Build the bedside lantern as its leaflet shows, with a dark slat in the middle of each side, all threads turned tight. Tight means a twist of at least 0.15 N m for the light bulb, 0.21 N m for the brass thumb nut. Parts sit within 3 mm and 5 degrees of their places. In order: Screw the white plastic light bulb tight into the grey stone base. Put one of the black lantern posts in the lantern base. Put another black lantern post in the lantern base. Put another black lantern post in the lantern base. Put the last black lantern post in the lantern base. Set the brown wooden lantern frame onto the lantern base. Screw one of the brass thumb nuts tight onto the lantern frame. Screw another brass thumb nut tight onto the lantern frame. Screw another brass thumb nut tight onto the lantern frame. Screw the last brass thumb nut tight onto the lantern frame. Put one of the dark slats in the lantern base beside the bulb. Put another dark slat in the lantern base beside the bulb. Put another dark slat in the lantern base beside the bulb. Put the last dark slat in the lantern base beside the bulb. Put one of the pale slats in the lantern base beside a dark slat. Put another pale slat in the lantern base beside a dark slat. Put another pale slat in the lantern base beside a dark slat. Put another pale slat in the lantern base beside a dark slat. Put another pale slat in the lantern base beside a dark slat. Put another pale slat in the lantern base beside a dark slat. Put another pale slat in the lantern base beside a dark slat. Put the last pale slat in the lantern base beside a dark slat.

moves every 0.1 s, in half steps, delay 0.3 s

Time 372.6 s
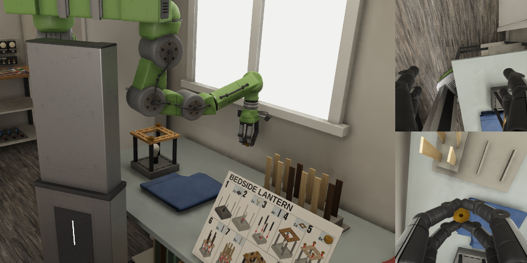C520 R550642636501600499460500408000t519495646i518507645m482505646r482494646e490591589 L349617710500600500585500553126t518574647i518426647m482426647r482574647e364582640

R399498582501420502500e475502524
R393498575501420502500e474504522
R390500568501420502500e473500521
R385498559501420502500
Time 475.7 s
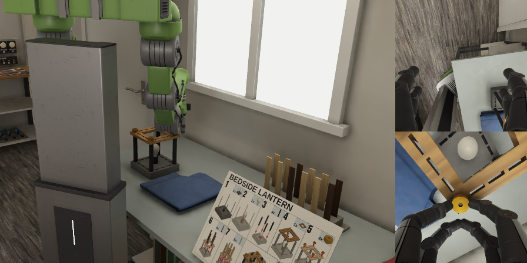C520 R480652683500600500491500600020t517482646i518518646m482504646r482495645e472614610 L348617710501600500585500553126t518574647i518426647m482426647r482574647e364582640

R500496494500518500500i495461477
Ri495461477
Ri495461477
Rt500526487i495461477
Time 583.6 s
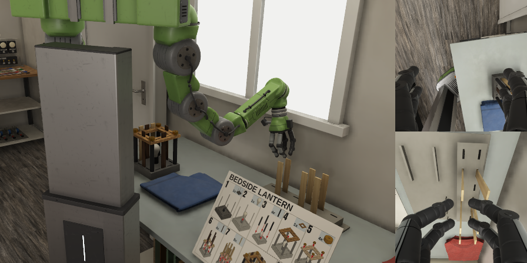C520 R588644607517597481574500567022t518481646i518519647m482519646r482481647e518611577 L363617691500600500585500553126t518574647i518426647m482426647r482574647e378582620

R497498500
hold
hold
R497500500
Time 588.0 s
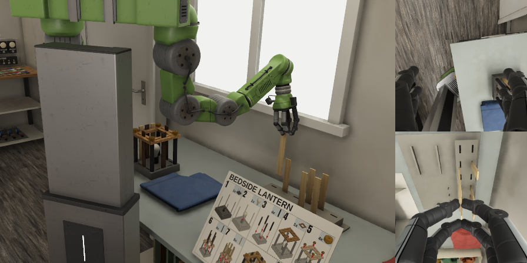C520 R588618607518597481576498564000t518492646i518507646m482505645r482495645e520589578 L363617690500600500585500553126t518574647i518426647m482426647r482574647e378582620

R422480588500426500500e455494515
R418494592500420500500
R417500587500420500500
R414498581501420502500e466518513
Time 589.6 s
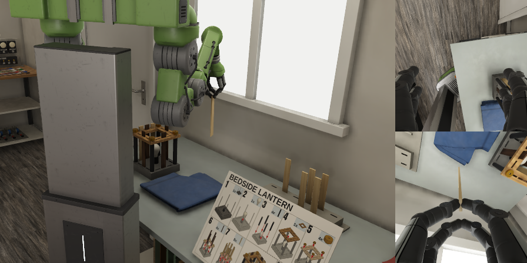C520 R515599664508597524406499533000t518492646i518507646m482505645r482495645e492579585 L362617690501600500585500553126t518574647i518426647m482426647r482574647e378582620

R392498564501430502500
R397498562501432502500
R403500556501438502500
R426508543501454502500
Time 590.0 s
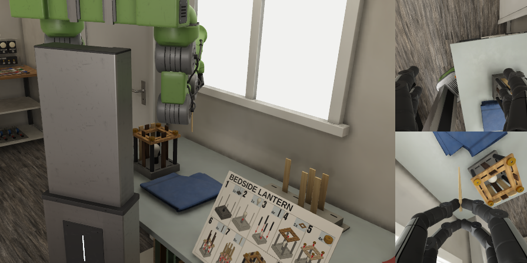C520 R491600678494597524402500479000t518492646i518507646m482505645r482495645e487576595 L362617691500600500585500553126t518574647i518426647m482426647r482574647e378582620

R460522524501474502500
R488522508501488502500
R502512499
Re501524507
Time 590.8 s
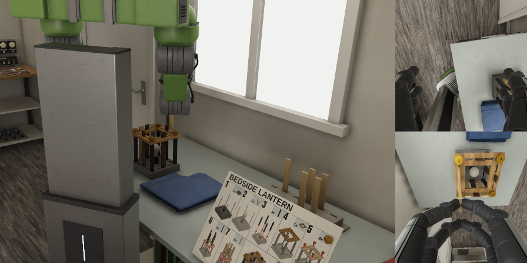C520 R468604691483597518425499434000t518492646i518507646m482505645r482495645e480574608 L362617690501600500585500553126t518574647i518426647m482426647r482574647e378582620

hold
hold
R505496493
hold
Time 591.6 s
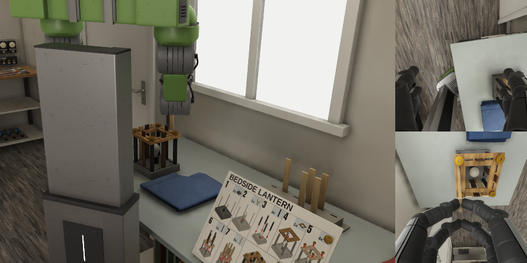C520 R468604691483597518425499434000t518492646i518507646m482505645r482495645e480574608 L362617691501600500585500553126t518574647i518426647m482426647r482574647e378582620

R503506500500502503500
R503508500
R503508500498502501500
R502510499498500501500
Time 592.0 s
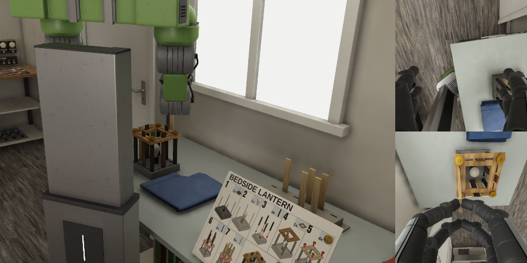C520 R468604691483597518425499434000t518492646i518507646m482505645r482495645e480574608 L362617691501600500585500553126t518574647i518426647m482426647r482574647e378582620

R500510497
R502510496
R502508496
R502510496
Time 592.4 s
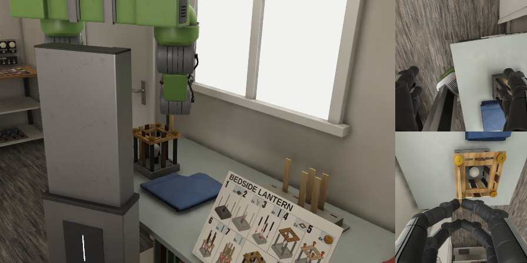C520 R468607692481597517424497435000t518492646i518507646m482505645r482495645e481575609 L362617691501600500585500553126t518574647i518426647m482426647r482574647e378582620

R502510496
R502508496
hold
hold
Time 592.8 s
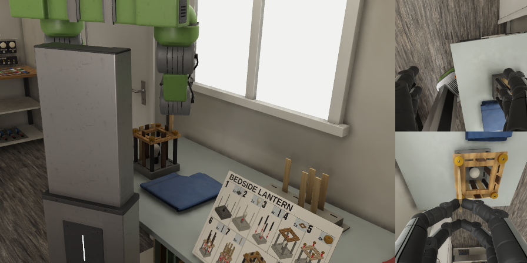C520 R468609692481597517424497435000t518492646i518507646m482505645r482495645e481577609 L362617691501600500585500553126t518574647i518426647m482426647r482574647e378582620

hold
R500522497
R500550497
R502570496
R502580496
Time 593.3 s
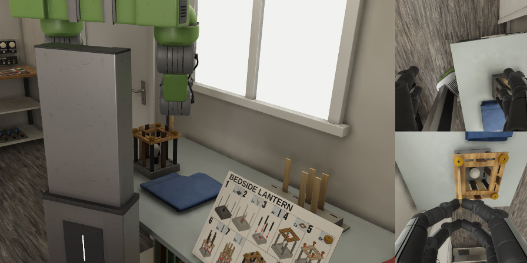C520 R468610692481597517424497435000t518492646i518507646m482505645r482495645e481577609 L362617691501600500585500553126t518574647i518426647m482426647r482574647e378582620

R502584496
R502580496
R502566496
R502552496
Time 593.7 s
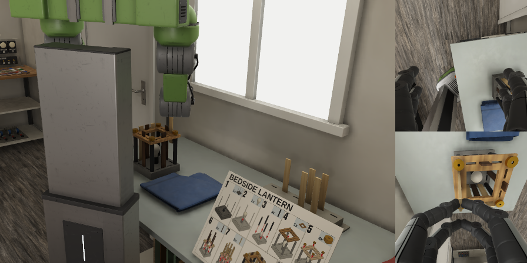C520 R468626692481597517424497435000t518492646i518507646m482505645r482495645e481588606 L362617691501600500585500553126t518574647i518426647m482426647r482574647e378582620

R502544496
R502540496
R502528496
R500518497
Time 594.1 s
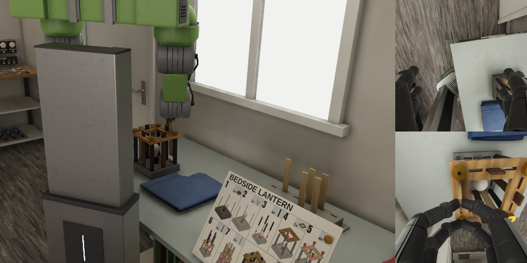C520 R468641692481597517424497435000t518492646i518507646m482505645r482495645e481593604 L362617691501600500585500553126t518574647i518426647m482426647r482574647e378582620

R502514499
R502512496
R502506496
hold
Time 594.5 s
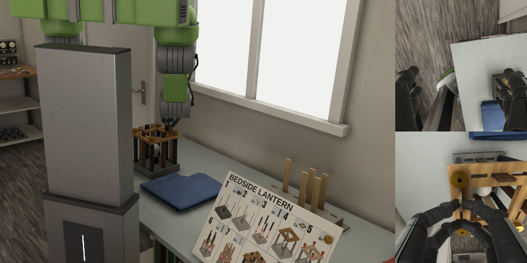C520 R468647692481597517424497435000t518492646i518507646m482505645r482495645e481595604 L362617691501600500585500553126t518574647i518426647m482426647r482574647e378582620

hold
hold
hold
R500500497
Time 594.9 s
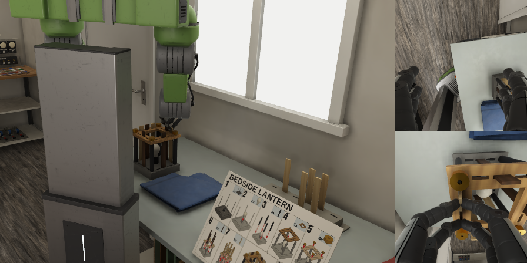C520 R468648692481597518424497435000t518492646i518507646m482505645r482495645e481596603 L362617691501600500585500553126t518574647i518426647m482426647r482574647e378582620

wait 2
Rt500519490i500471482m500474484r500526484
Rt500507497i500489495m500490496r500510496
Rt500499500i500501500m500501500r500499500
R502500499t500499500i500501500m500501500r500499500
Rt500499500i500501500m500503500r500498500
Rt500498499i500502499m500503500r500497500
R500500497t500496499i500503499m500505500r500495500
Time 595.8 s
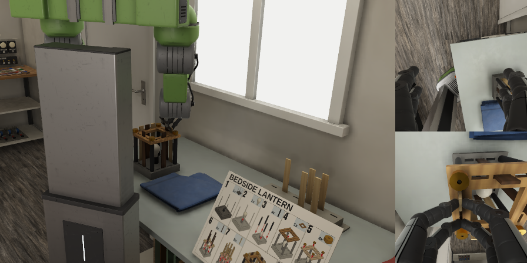C520 R468648692481597518424497435002t518490646i518508647m482505645r482495645e481596603 L362617691501600500585500553126t518574647i518426647m482426647r482574647e378582620

Ri500504499
Ri500504501m500504501r500495501
Rt500500501i500503501m500504501r500496501
Rt500500501
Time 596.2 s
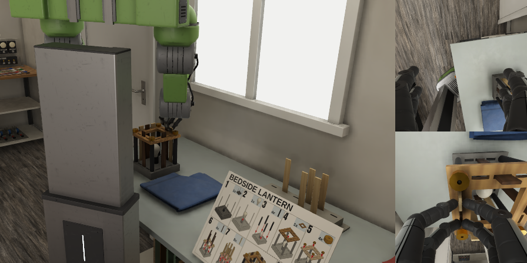C520 R468648692481597517424497435009t518487645i518511646m482509645r482491645e481596604 L362617691501600500585500553126t518574647i518426647m482426647r482574647e378582620

Ri500501500m500503501r500498501
Rr500498501
hold
Rt500499500
R503496497t500497500i500503500m500503500r500497500
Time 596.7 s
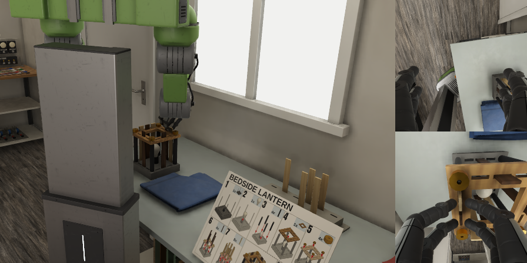C520 R468648692481597517424497435012t518486646i518514647m482514646r482487646e481596604 L362617691501600500585500553126t518574647i518426647m482426647r482574647e378582620

R502486496t500495500i500505500m500505500r500495500
R502474496
R502458496
R511448491
R548460472
R586478453
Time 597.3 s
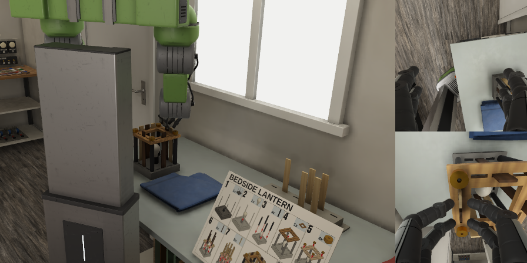C520 R468645691481597517424497435021t518481646i518519647m482518647r482482647e481594604 L362617691501600500585500553126t518574647i518426647m482426647r482574647e378582620

R610492440
R618500435
R620504434
R618506435499500498500
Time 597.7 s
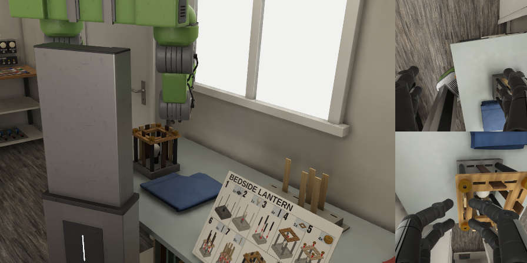C520 R477638686481597518424497435022t518481646i518519647m482519647r482481647e485594600 L362617691501600500585500553126t518574647i518426647m482426647r482574647e378582620

R616506435500502497500e534498463
R614506434e533494464 Le500502503
R616504432
R616506430
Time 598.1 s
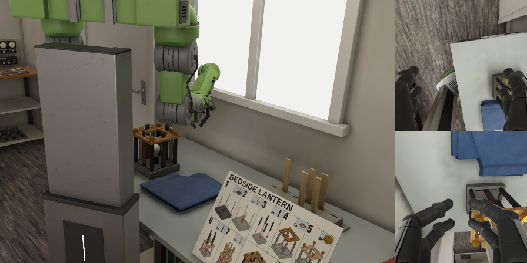C520 R503638673481597518424497435022t518481646i518519647m482519647r482481647e493597590 L362617690501600500585500553126t518574647i518426647m482426647r482574647e378582620

R617506431
R615506431
R613506432500500497500
R613506432
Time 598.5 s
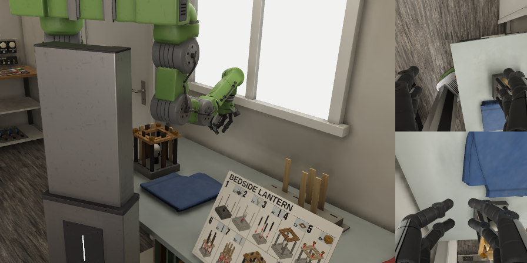C520 R527639659482596519424498435022t518481646i518519647m482519647r482481647e500596582 L362617691501600500585500553126t518574647i518426647m482426647r482574647e378582620

R614504434
R614504434
R614504434500500497500
R612504433
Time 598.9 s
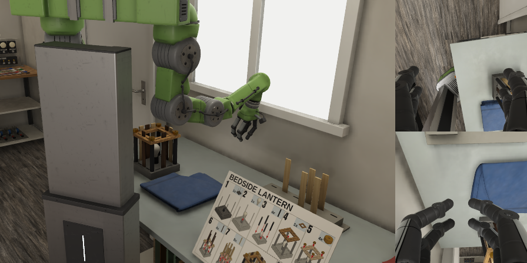C520 R552641644482597519424499435022t518481646i518519647m482519647r482481647e509594579 L362617691501600500585500553126t518574647i518426647m482426647r482574647e378582620

R605502439
R595504445
R567514461
R534522479
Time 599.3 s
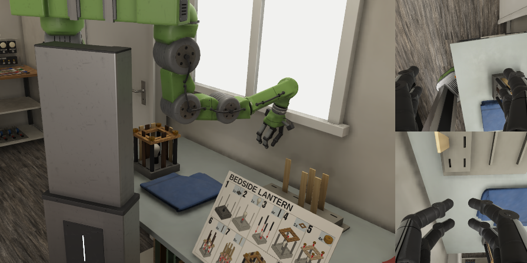C520 R577642630482596519424499435022t518481646i518519647m482519647r482481647e523589577 L363617691501600500585500553126t518574647i518426647m482426647r482574647e378582620

R511516491
hold
R497496500502502499500
hold
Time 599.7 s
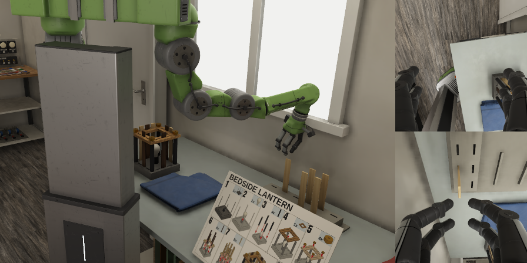C520 R593646621482597519424499435022t518481646i518519647m482519647r482481647e534586576 L363617690500600500585500553126t518574647i518426647m482426647r482574647e378582620

hold
hold
hold
R496498501
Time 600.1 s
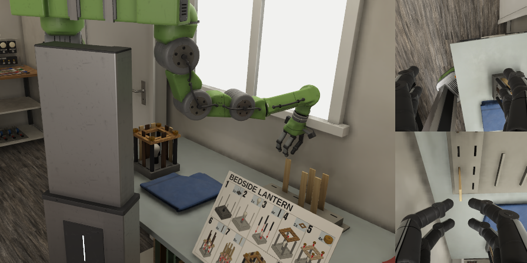C520 R593646621483597520423500436022t518481646i518519647m482519647r482481647e534586576 L362617690501600500585500553126t518574647i518426647m482426647r482574647e378582620

hold
hold
hold
R496514498502500499500
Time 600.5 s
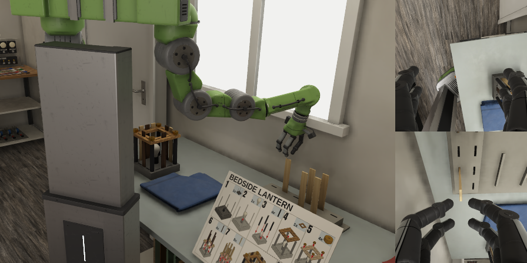C520 R593646621483597520423500436022t518481646i518519647m482519647r482481647e533587576 L363617690500600500585500553126t518574647i518426647m482426647r482574647e378582620

R496530498
R497532497500500497500
R499524498
R496516498502500499500
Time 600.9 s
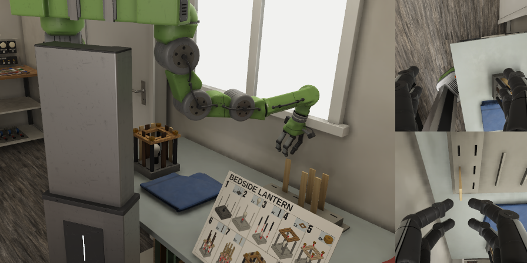C520 R592648621483597520423500436022t518481646i518519647m482519647r482481647e533588576 L363617690500600500585500553126t518574647i518426647m482426647r482574647e378582620

hold
hold
hold
hold
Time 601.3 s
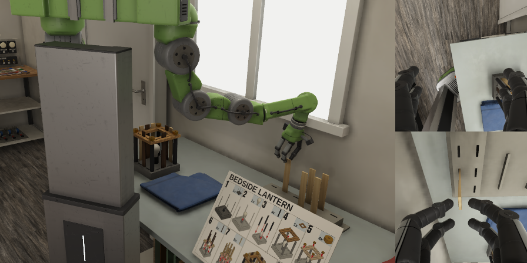C520 R592653621484597521423501436022t518481646i518519647m482519647r482481647e532590575 L363617690500600500585500553126t518574647i518426647m482426647r482574647e378582620

Rt500502500i500497500m500497500r500503500
Ri500496499m500496499r500504499
R500498500t500510496i500484494m500484494r500516494
Rt500503500i500497500m500497500r500503500
Rt500506498i500491497m500491497r500509497
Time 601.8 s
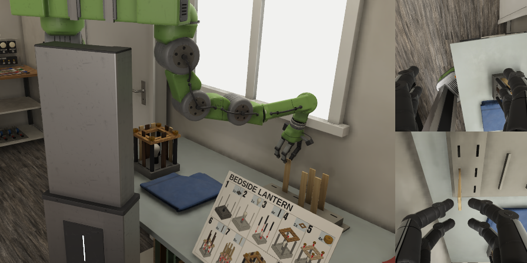C520 R592653621485597521423502436019t518483646i518517647m482517646r482483647e532590575 L363617690500600500585500553126t518574647i518426647m482426647r482574647e378582620

Rt500497502i500505503m500506503r500495503
Rt500501500i500497500m500498500r500503500
Rt500509496i500487494m500487494r500513494
Rt500520490i500472484m500472484r500528484
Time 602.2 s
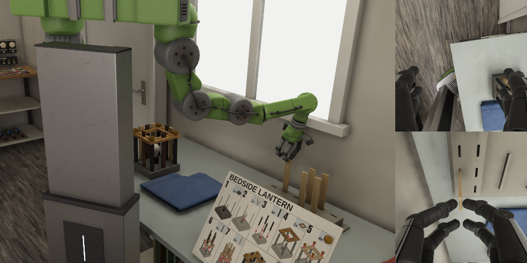C520 R593653621485597521423502436005t518488645i518509644m482509644r482491644e532590575 L363617690500600500585500553126t518574647i518426647m482426647r482574647e378582620

Rt500522488i500469480m500470481r500530480
Rr500528482
R499496498r500528482
R497490497i500471482
R497470497
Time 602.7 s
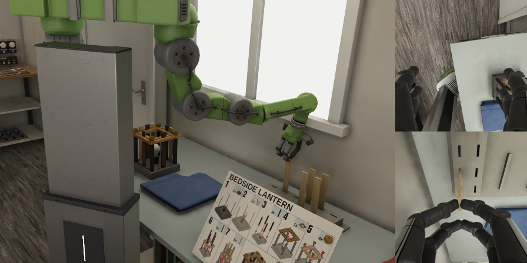C520 R592653621485597521423502436000t518491644i518506643m482505643r482495643e532590575 L363617690500600500585500553126t518574647i518426647m482426647r482574647e378582620

R499448498
R499418498
R497394497
R497380497
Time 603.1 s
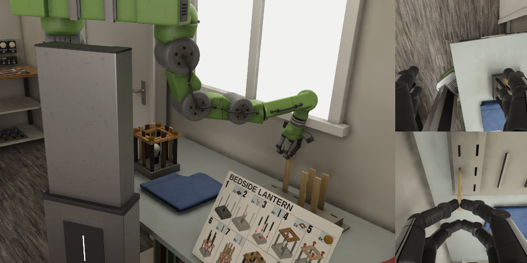C520 R593649621485597521423502436000t518491644i518506644m482505643r482495643e532590575 L363617690500600500585500553126t518574647i518426647m482426647r482574647e378582620

R499374498
R497372500
R493376504
R467398523
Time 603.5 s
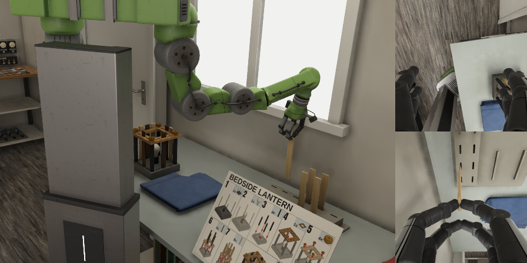C520 R593622621485597521423502436000t518491644i518506644m482505643r482495643e533577576 L363617690500600500585500553126t518574647i518426647m482426647r482574647e378582620

R438426548
R414462566498498501500
R403486575
R400498577
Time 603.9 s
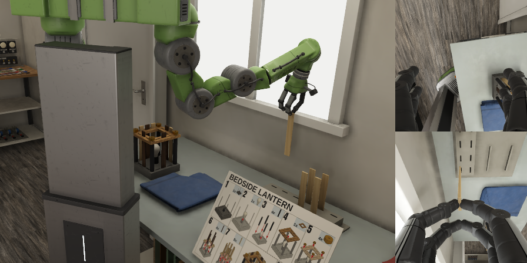C520 R588602625485597521423502436000t518491644i518506644m482505643r482495643e533566577 L363617690500600500585500553126t518574647i518426647m482426647r482574647e378582620

R399498576
R398498572
R397500567500498503500
R394500564
